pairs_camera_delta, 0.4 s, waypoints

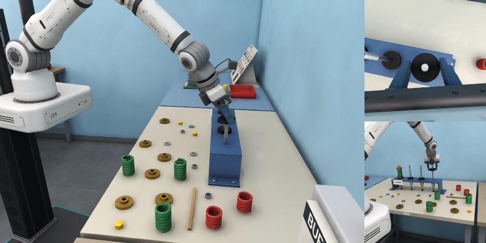R 146 -15 853, 50 77 40, 16 38 -91, 51. Base. Camera 507, 1 -92 -38

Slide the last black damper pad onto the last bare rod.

position x=-1 y=+64 z=+27 rotation rx=-0.1 ry=+0.1 rz=-0.1 grip=-15 | base forward=+0 left=+0 turn_left=+0.0
